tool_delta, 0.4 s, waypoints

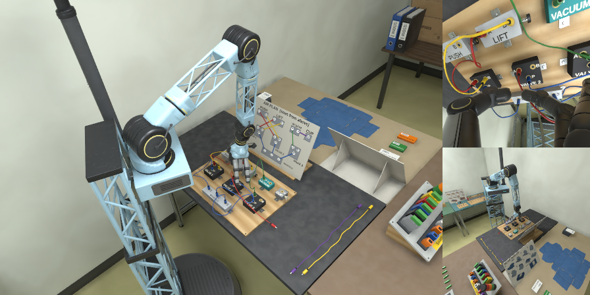R -71 1245 1262, -28 96 0, 31 9 -95, 18, tips 0 -21 158, 30 125 157, 0 19 160, -30 124 157. Camera 1393, -7 66 75, 99 11 0

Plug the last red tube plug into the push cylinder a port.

R501512452503540512499t500500500i500500500m500500500r500501499
